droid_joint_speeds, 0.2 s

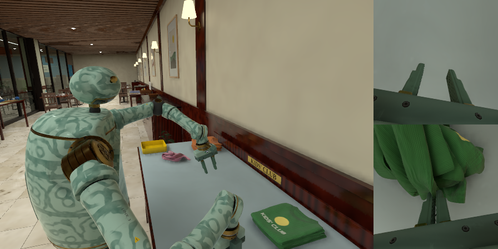R joints 38 53 -41 107 98 -117 -33, 432 -321 70, 0 0 -100, 94 33 0, 4. L joints 109 28 -118 91 106 -67 -6, 568 141 171, 26 -6 -96, -96 -3 -26, 43. Torso joints 333. Base. Camera 167 -831 659, 27 93 -23, 96 -28 -3

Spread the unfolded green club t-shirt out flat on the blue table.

[0.30, 0.15, -0.09, 0.23, 0.44, -0.28, 0.42, 0.94, -0.04, 0.27, 0.12, 0.15, -0.04, 0.20, -0.20, 0.61, 0.000, 0.000, 0.000, 0.00]
